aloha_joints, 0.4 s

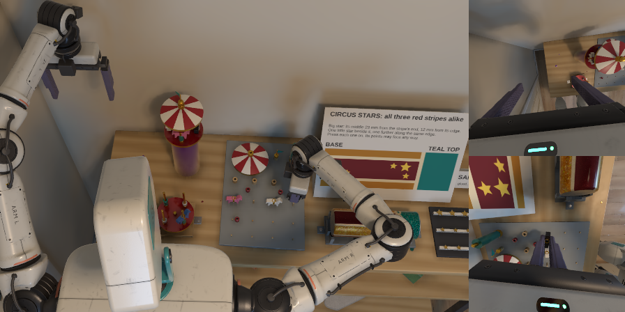R joints 92 64 -100 102 -91 81 -41, 451 -348 76, 0 0 -100, -98 20 0, 12. L joints 133 14 -132 44 -42 103 -160, 559 215 398, 0 0 -100, 0 -100 0, 128. Torso joints 334. Base. Camera -253 -147 1483, 51 -1 -86, 2 -100 3
[2.320, 0.238, -2.304, 0.764, -0.733, 1.792, -2.797, 1.00, 1.603, 1.123, -1.749, 1.772, -1.588, 1.418, -0.720, 0.09, 0.334, 0.000, 0.000, 0.000]

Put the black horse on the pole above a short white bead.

[2.319, 0.238, -2.304, 0.764, -0.733, 1.792, -2.798, 1.00, 1.726, 1.023, -1.667, 1.890, -1.483, 1.579, -0.400, 0.00, 0.334, 0.000, 0.000, 0.000]
